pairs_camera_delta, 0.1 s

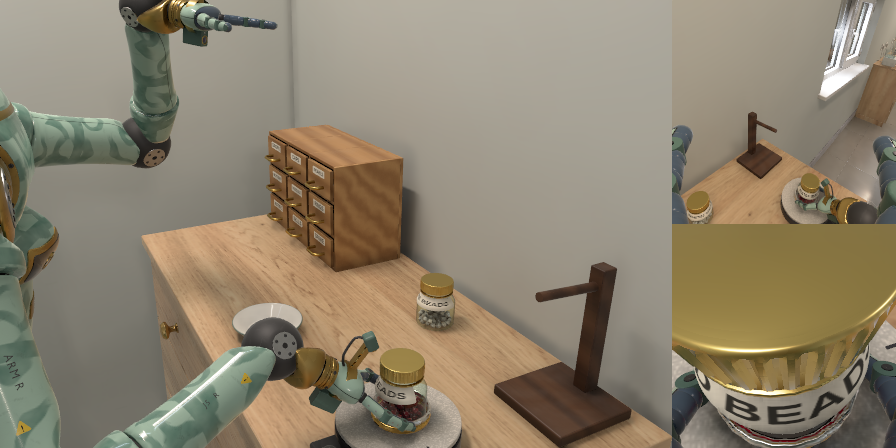R 73 212 751, 82 45 35, 20 35 -91, 63, tips 0 -37 96, 0 37 97. L -110 -249 806, 88 28 -39, -46 28 -84, 83, tips 0 50 96, 0 -49 97. Camera 520, 0 -93 -36

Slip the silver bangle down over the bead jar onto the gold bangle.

R: position x=+0 y=+0 z=+0 rotation rx=+0.1 ry=+0.0 rz=+0.1 grip=+4 thumb thumb_x=+0 thumb_y=-3 thumb_z=+0 index index_x=+0 index_y=+3 index_z=+0 | L: position x=+0 y=+0 z=+0 rotation rx=+0.0 ry=+0.0 rz=-0.1
